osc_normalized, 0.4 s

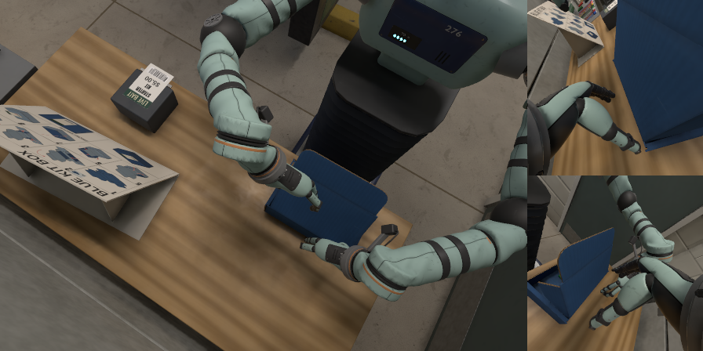R 518 -66 1091, 0 0 -100, -10 99 0, 81, tips 13 -11 103, 18 89 104, 4 90 106. L 546 65 955, -18 11 -98, -27 95 16, 81, tips 13 10 103, 18 -89 104, 3 -90 105. Base. Camera 704 -40 1732, -27 -13 -95, -54 84 4

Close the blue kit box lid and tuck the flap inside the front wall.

[-0.106, 0.151, 0.027, -0.018, -0.004, 0.017, -1.00, 0.000, 0.000, 0.000, 0.000, 0.000, 0.000, 0.000, 0.000, 0.000, -0.062, 0.011, -0.081, -0.028, 0.097, 0.048, -1.00, 0.000, 0.000, 0.000, 0.000, 0.000, 0.000, 0.000, 0.000, 0.000, 0.000, 0.000, 0.000]
